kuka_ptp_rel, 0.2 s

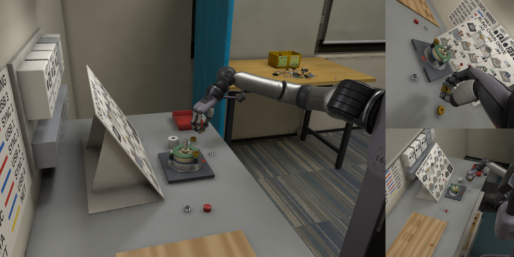R joints 120 130 77 100 -81 -68 -39, 285 -534 68, 13 1 -99, 99 11 13, 11, tips 12 28 104, 20 51 105, 6 52 105, -8 37 46. Torso joints 662. Base. Camera 872 263 546, -51 -74 -43, -83 56 4

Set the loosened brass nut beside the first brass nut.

PTP_REL {A1 0.34, A2 2.06, A3 -3.79, A4 1.61, A5 -4.19, A6 4.96, A7 4.02}
GRIP(0.0)
